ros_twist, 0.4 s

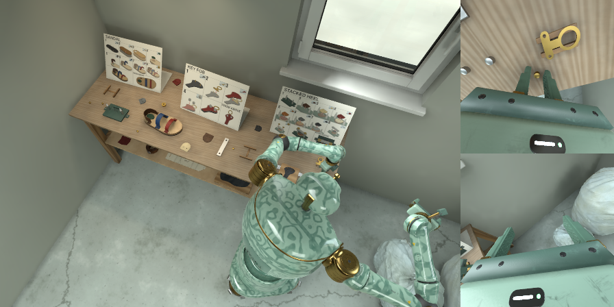R 565 -303 328, 82 0 -58, 1 -100 1, 99. L 519 152 16, -1 0 -100, 100 -2 -1, 25. Base. Camera -354 -139 1589, 28 39 -88, 81 -59 -1

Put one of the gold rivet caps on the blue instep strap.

right_twist: {linear: {x: 0.000, y: 0.000, z: 0.000}, angular: {x: 0.00, y: 0.00, z: 0.00}}
right_gripper: {position: 0.099}
left_twist: {linear: {x: 0.001, y: 0.000, z: -0.009}, angular: {x: 0.00, y: 0.00, z: 0.00}}
left_gripper: {position: 0.025}
cmd_vel: {linear: {x: 0.000, y: 0.000}, angular: {z: 0.000}}
